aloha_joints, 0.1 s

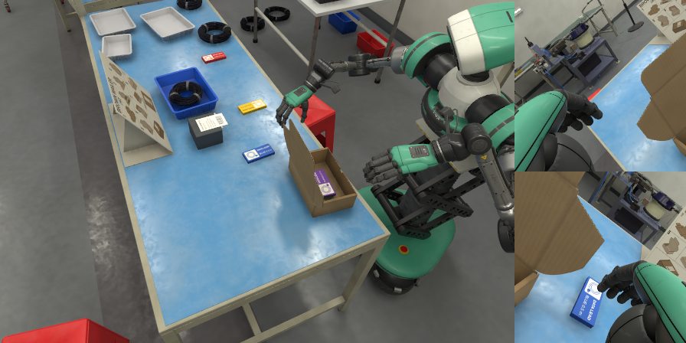R joints 44 51 -23 114 49 -70 26, 578 -219 892, 15 13 -98, 96 20 18, 78, tips 15 0 125, 21 93 125, 4 93 125, -13 94 122, -27 92 108. L joints 65 58 -12 120 71 -89 27, 513 243 1090, 23 -16 -96, -93 25 -26, 83, tips 15 3 124, 21 -96 126, 4 -96 125, -13 -96 122, -28 -97 106. Torso joints 172. Base. Camera 1014 718 1794, -20 -62 -76, -96 29 1
[1.127, 1.014, -0.217, 2.103, 1.239, -1.552, 0.467, 0.87, 0.015, 0.003, 0.124, 0.021, -0.096, 0.126, 0.004, -0.096, 0.125, -0.013, -0.096, 0.122, -0.028, -0.097, 0.106, 0.772, 0.897, -0.402, 1.998, 0.862, -1.222, 0.453, 0.81, 0.015, 0.000, 0.125, 0.021, 0.093, 0.125, 0.004, 0.093, 0.125, -0.013, 0.094, 0.122, -0.027, 0.092, 0.108, 0.172, 0.000, 0.000, 0.000]

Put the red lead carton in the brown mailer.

[1.133, 1.010, -0.225, 2.099, 1.235, -1.553, 0.467, 0.87, 0.015, 0.002, 0.124, 0.021, -0.096, 0.126, 0.004, -0.096, 0.125, -0.013, -0.097, 0.122, -0.028, -0.097, 0.106, 0.774, 0.895, -0.403, 1.992, 0.863, -1.221, 0.449, 0.81, 0.015, 0.000, 0.125, 0.021, 0.093, 0.125, 0.004, 0.093, 0.125, -0.013, 0.094, 0.122, -0.028, 0.095, 0.107, 0.172, 0.014, -0.013, -0.009]
